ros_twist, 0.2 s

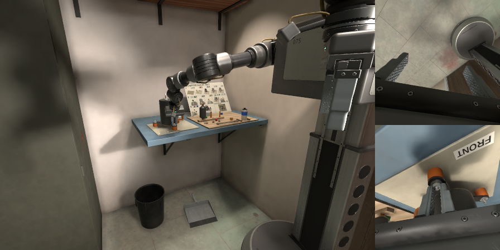R 530 -544 55, -3 -45 -89, 100 -4 -1, 13. L 401 300 283, 0 0 -100, -73 -69 0, 110. Base. Camera 716 525 356, -24 -93 -28, -97 25 -3

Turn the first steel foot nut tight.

right_twist: {linear: {x: -0.002, y: -0.002, z: 0.000}, angular: {x: -0.01, y: -0.01, z: -2.01}}
right_gripper: {position: 0.000}
left_twist: {linear: {x: 0.000, y: 0.000, z: 0.000}, angular: {x: 0.00, y: 0.00, z: 0.00}}
left_gripper: {position: 0.110}
cmd_vel: {linear: {x: 0.000, y: 0.000}, angular: {z: 0.00}}
